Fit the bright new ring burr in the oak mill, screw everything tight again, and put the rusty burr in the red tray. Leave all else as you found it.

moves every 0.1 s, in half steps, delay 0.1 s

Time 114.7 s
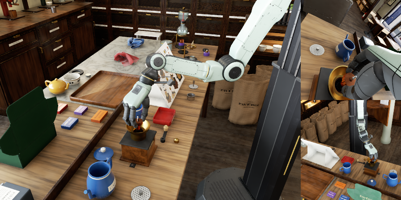C531 R486653468499600501439500421032t520529648i531580650m508580650r487552567e585608508

R499500502500426497500
R499500502500424497500
R499500502500422497500t498514497m500491497
R499500502500424500500
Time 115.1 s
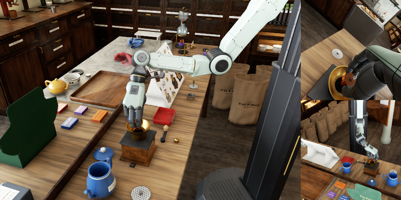C531 R486653468500600500499500400032t520529648i531580650m508580650r487552567e569599508

R497500500500428500500
R499498502500450497500
R497498500500478497500
hold
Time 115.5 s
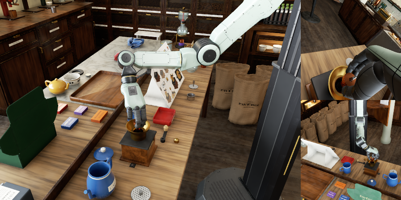C531 R486653468500600500528500404032t520529648i531580650m509580650r487552567e558589507

hold
Rt499510498i500496499m499494498
R497500500t500503500i500499500m500498500
Rt500499500i500501500m500501500
R497500500500506500500
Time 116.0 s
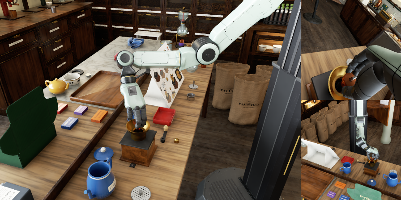C531 R486653468500600500528500404034t520528649i531580650m508581650r487552567e558589507

R499500502500530500500t500499500i500501500
R499500502500554500500i500501500m500501500
R502500501500568500500t500497500i500503500m500503500
R502500501500578500500t500496500i499507500m500507500r500498504
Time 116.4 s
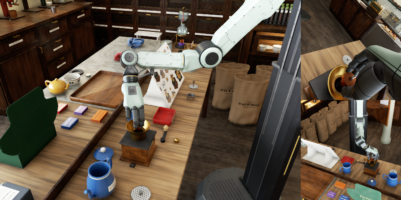C531 R486653468500600500493500400037t520526649i531583650m508583650r487552567e568598508

R503500500500578500500t500497500i499507500r500499506
R501502498502576501500t500499500i500504500r500499506
R500502500502572501500r500499507
R500500500499568502500i500499500
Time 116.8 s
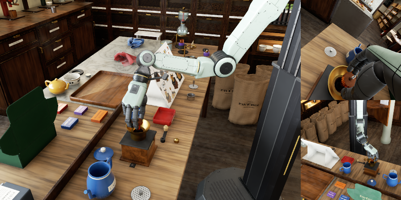C531 R486653468501600500445501416046t520524649i530589650m508588650r487551573e584608508

R501500498499568502500i500499500r500498505
R501502498502566501500
R501502498502562501500r500499502
R501500498502560501500
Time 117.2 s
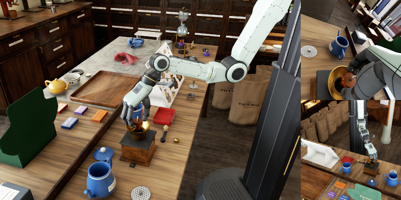C531 R486652468500600499409500459046t520524649i531588650m508589650r487548579e593612506

R500502500503562500500
R498500499500562500500
R501502498500562500500
R500502500503564500500
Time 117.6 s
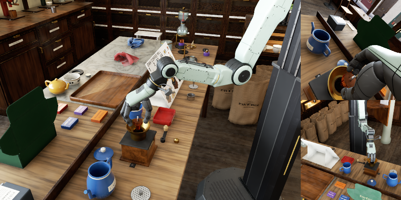C531 R486653468500600499400500499046t520524649i531588650m508589650r487548580e596612502

R500500500503566500500
R500500497501568498500
R500502497501570498500
R498500499501574498500
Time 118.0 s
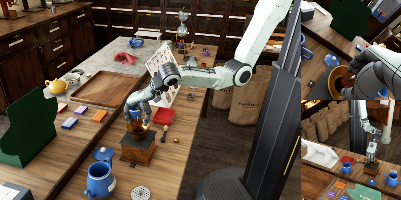C531 R486653468500600499412500548046t520524649i531588650m508589650r487548580e590608495

R500500500501578498500
R500500500501580498500
R501500498501580498500
R500498500501576498500
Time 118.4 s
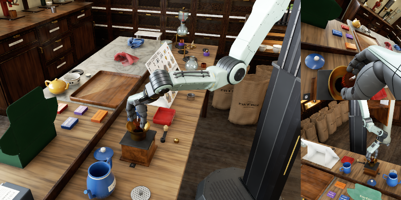C531 R486653468499600499461500592046t520524649i531588650m508589650r487548580e577599485

R500498500501570498500
R500498500501550498500
hold
R502500501500504497500
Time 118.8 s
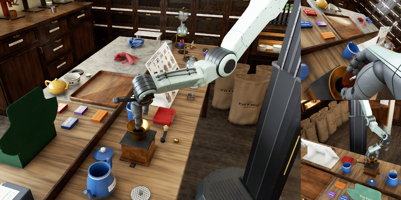C531 R486653468499600500496500600046t520524649i531588650m508589650r487548580e567589480

hold
hold
R500500500t500501500i500499500m500499500
R500500500500498500500t500504500i500495500m500495500
